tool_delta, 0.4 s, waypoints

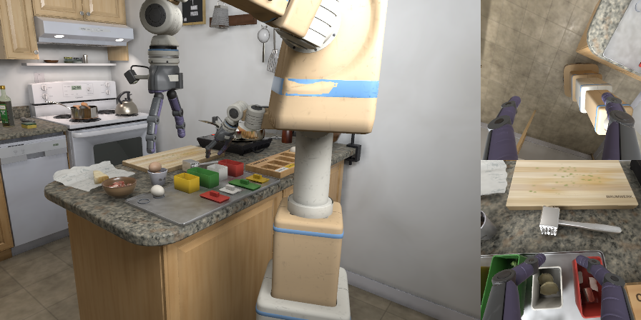R -105 369 1428, -42 82 40, 68 0 73, 48, tips 0 -33 146, 0 32 147. L -150 155 724, 0 100 0, 23 0 97, 126, tips 0 75 146, 0 -74 147. Base. Camera 1376, 0 27 96, 100 -1 0

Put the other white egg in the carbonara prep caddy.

R482352488506500492501t500500500i500500500 L500499500500500500500 B500500500
